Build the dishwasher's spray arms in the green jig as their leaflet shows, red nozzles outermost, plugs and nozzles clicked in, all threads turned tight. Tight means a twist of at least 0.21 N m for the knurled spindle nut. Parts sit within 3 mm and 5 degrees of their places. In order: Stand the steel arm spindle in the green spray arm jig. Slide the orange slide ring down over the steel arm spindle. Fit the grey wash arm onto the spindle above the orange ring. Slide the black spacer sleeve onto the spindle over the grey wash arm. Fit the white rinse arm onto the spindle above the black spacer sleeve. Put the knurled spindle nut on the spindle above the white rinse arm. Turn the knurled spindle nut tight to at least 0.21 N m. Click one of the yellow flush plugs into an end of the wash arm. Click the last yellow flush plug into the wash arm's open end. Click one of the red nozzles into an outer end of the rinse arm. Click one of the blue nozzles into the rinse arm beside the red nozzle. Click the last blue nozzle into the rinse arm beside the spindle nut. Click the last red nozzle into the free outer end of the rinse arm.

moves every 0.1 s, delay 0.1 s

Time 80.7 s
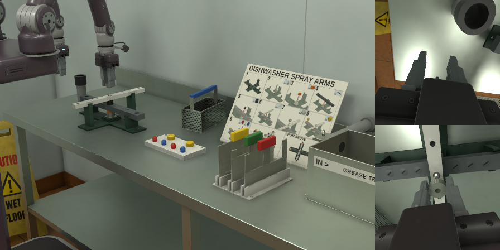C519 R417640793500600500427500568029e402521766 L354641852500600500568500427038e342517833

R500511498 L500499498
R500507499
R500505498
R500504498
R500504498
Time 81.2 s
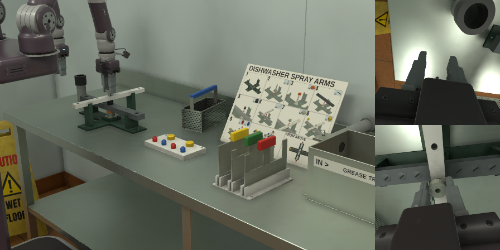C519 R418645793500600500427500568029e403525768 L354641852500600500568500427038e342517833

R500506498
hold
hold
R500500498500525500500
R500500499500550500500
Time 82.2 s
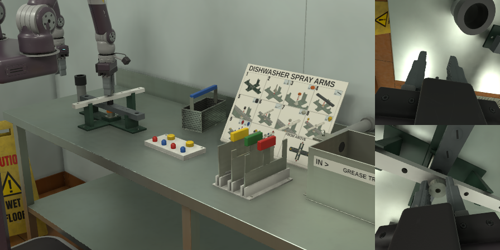C519 R417647793500600500533500595029e404527768 L354641852500600500568500427038e342517833

R501501498500559500500
R500501498500559500500
R500501498500558500500
R500501498500558500500
R500501498500558500500
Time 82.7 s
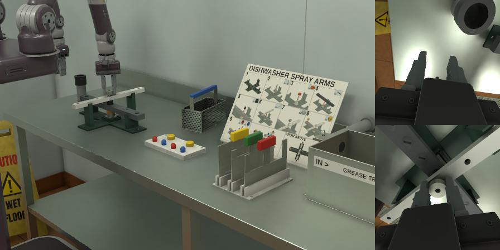C519 R417647793500600500597500523029e404527769 L354641852500600500568500427038e342517833

R500501498500558500500
R500500498500559500500
R500500498500559500500
R500500498500558500500
R500500497500558500500
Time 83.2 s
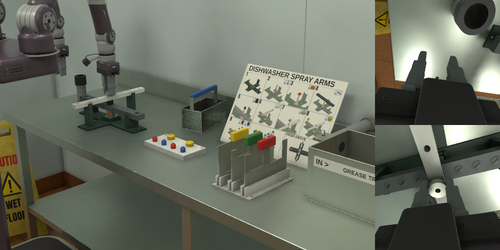C519 R418647793500600500554500416029e404527769 L354641852500600500568500427038e342517833

R500500497500558500500
R500500498500559500500
R500500498500559500500
R500500498500558500500 L500499499
R500500498500558500500
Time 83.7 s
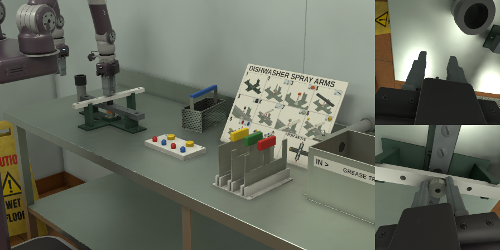C519 R418647793500600500447500415029e404527769 L354641852500600500568500427038e342517833

R500500498500558500500
R500500498500558500500
R500500498500558500500
R500500498500554500500
R500500498500534500500
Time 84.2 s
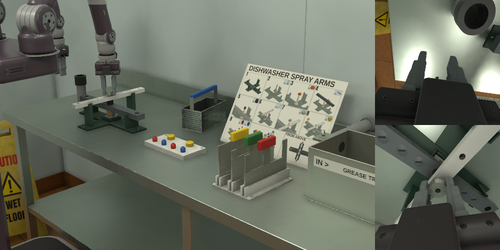C519 R417647793500600500400500509029e404527769 L354641852500600500568500427038e342517833

hold
hold
R500500498499500499500
hold
hold
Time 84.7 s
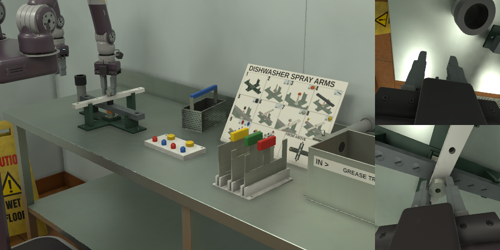C519 R417647793500600500404500529029e404527769 L354641852500600500568500427038e342517833

R500499499500500500500
hold
hold
hold
R500499498500500500510
R500499498500500500509
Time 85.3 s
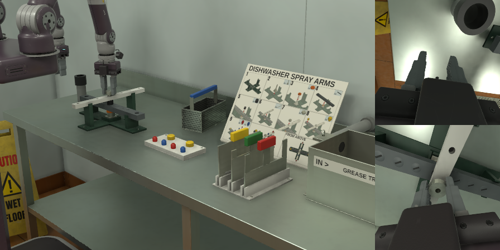C519 R417647793500600500404500529029e403527769 L354641852500600500568500427038e342517833

R500499499
hold
R500499499500498500500
R500500499500479500500
R500500498500456500500
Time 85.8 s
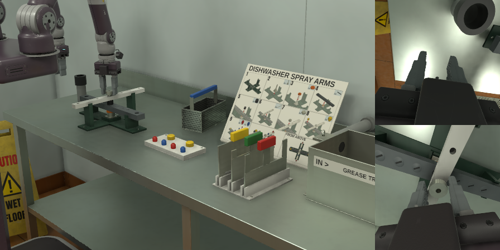C519 R418647793500600500403500524038e404527769 L354641852500600500568500427038e342517833

R500500498500445500500
R500500499500442500500
R500500499500441500500
R500499499501441500500
R500499499501442500500
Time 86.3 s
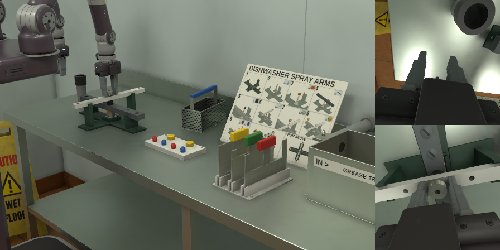C519 R418648793500600500432500427038e404527769 L354641852500600500568500427038e342517833

R499499498500442500500
R499499499500442500500
R500499499500442500500
R500500499500442499500
R500500499500441499500
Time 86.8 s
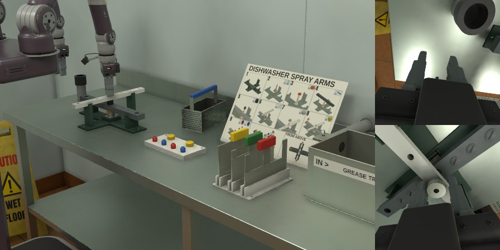C519 R418648793500600500536500407038e404527769 L354641852500600500568500427038e342517833

R499499499500441500500
R500499499500442500500
R500499499500442500500
R500499499500442500500
R500499499500442499500
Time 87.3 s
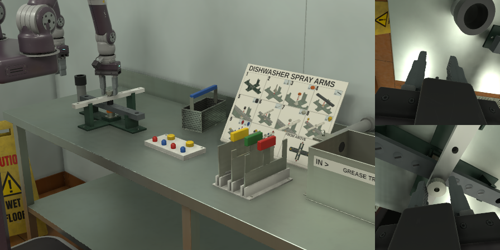C519 R418648793500600500600500492038e404527768 L354641852500600500568500427038e342517833

R499499499500442499500
R499500499500442500500
R500500499500442500500
R500499499500441499500
R500499499500441499500
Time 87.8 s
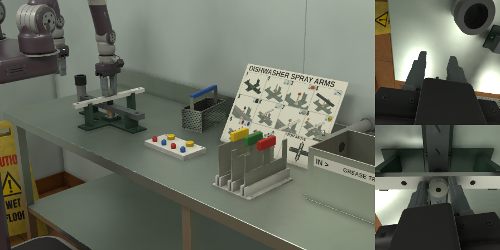C519 R418648793500600500551500586038e404527769 L354641852500600500568500427038e342517833

R500499498500442500500
R500499499500442500500
R500499499500442500500
R500499499500444500462
R500499499501462500500
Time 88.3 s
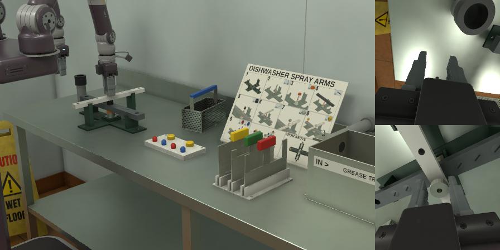C519 R418648793500600499444501583038e404527769 L354641852500600500568500427038e342517833

R499500498501485500500
hold
R500500498500502500500
R500500498500521500500
R500500498500544500500
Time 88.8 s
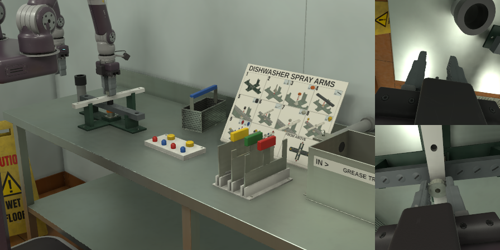C519 R418648793500600500430500571029e404527768 L354641852500600500568500427038e342517833

R500500498500556500500
R500500498500558500500
R500500498500558500500
R500500498500559500500
R500500498500559500500
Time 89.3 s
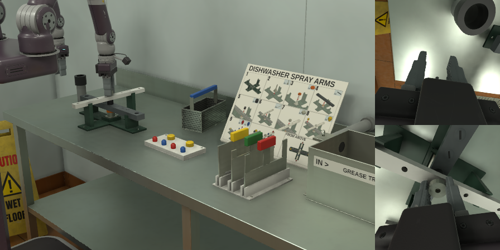C519 R418648793500600500529500596029e403527768 L354641852500600500568500427038e342517833

R500500498500558500500
R500500498500558500500
R500500498500558500500
R500500498500558500500
R500500498500558500500
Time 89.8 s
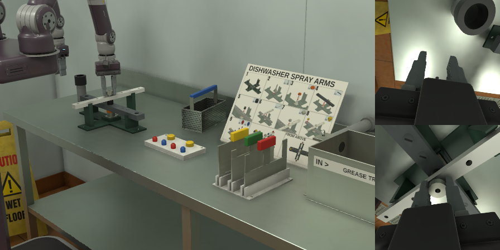C519 R417648793500600500599500516029e403527768 L354641852500600500568500427038e342517833

R501500498500559500500
R501500498500559500500
R500500498500558499500
R500500498500558499500
R501500498500559500500
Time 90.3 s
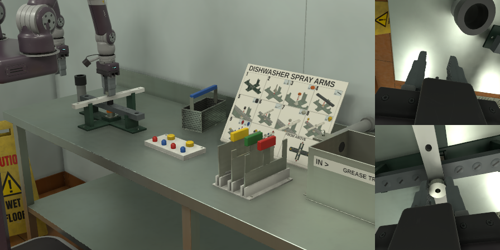C519 R417648793500600500557500418029e404527768 L354641852500600500568500427038e342517833

R501500498500558500500
R500500498499558500500
R500500498499558500500
R500500497500558500500
R500500497500559500500
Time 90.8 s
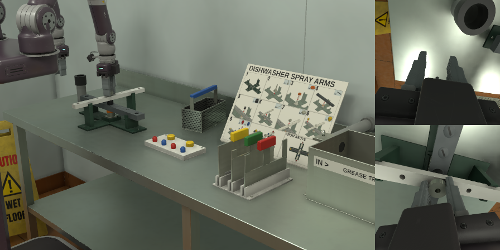C519 R418648793500600500451500413029e404527769 L354641852500600500568500427038e342517833

R500500498500559500500
R500500498499558500500
R500500498499558500500
R500500498500557500500
R500500497500538499500
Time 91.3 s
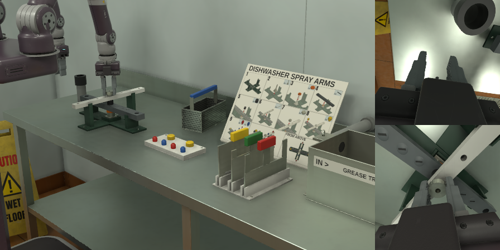C519 R418648793499600500400499506029e404527769 L354641852500600500568500427038e342517833

R500500498500514499500
hold
hold
R501500498500500500510
R501500498500500500509
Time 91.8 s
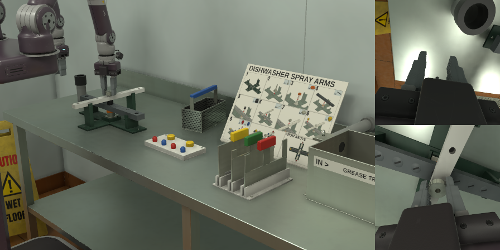C519 R417648793500600500404500529029e404527769 L354641852500600500568500427038e342517833

hold
R500499499
R499499499500490499500
R499499499500468499500
R500499499500449500500
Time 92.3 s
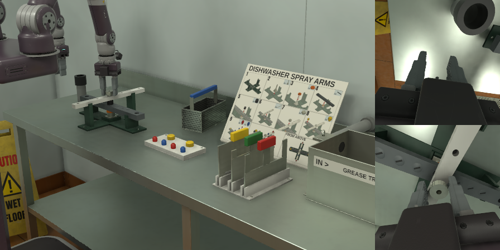C519 R418648793500600500401500516038e404527769 L354641852500600500568500427038e342517833

R500499499500443500500
R500499499500442500500
R500499499500442500500
R500499499500442500500
R500499499500442500500
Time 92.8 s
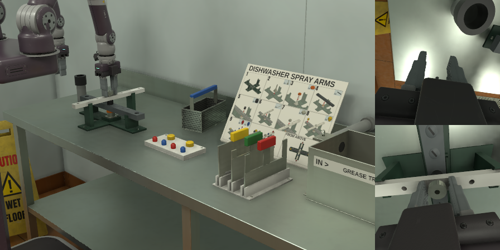C519 R418648793500600500431500427038e404527769 L354641852500600500568500427038e342517833

R500499499500442500500
R500499499500442500500
R499500499500442500500
R499500499500442500500
R500499499500442500500
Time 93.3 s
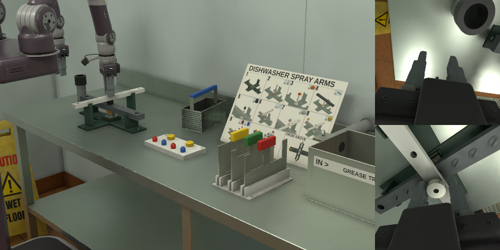C519 R418648793500600500545500411038e404527769 L354641852500600500568500427038e342517833

R500499499500442499500
R500499499500442499500
R499499499500442500500
R500499499500442500500
R500500498500442500500
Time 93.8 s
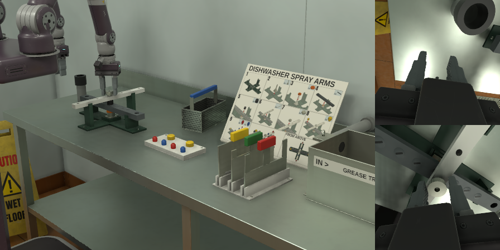C519 R418648793500600500600500502038e404527769 L354641852500600500568500427038e342517833

R500500499500442500500
R500499499500442499500
R499499499500442499500
R499499499500442500500
R500499499500442500500
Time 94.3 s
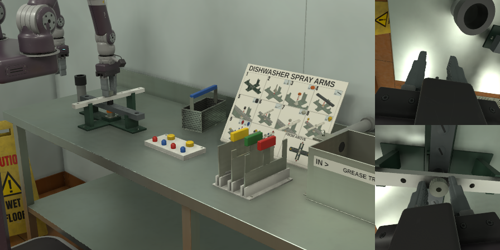C519 R418648793500600500552500585038e404527769 L354641852500600500568500427038e342517833

R500499499500442500500
R500499499500442500500
R500499499501442500500
R500499499501451500462
R500499498500473500500
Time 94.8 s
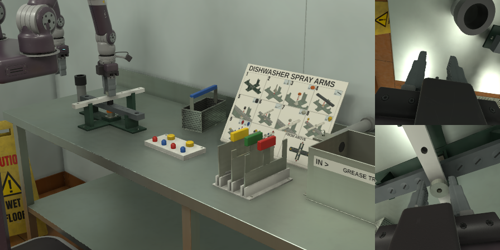C519 R418648793500600500439500579038e404527768 L354641852500600500568500427038e342517833

hold
R500500498
R500500498500510500500
R500500498500533500500
R500500498500552500500
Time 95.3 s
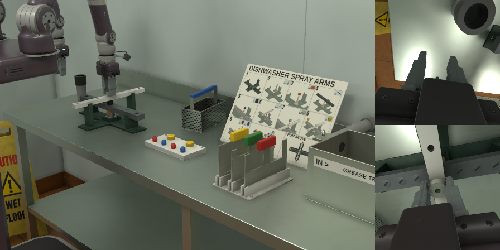C519 R418648793500600500432500573029e404527768 L354641852500600500568500427038e342517833

R500500498500558500500
R500500498500558500500
R500500498500559500500
R500500498500559500500
R500500498500558500500
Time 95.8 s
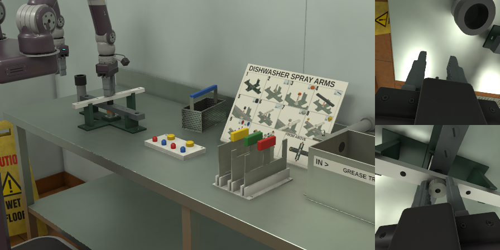C519 R418648793500600500541500591029e404527769 L354641852500600500568500427038e342517833

R500500498500558500500
R500500498500559500500
R500500498500559500500
R501500498500558500500
R501500498500558500500
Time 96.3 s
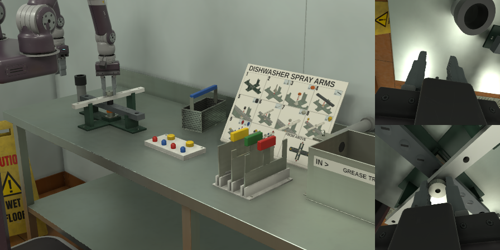C519 R417648793500600500600500503029e404527769 L354641852500600500568500427038e342517833

R500500498500559500500
R500500498500559499500
R500500498500558499500
R501500497500558500500
R501500497500559500500
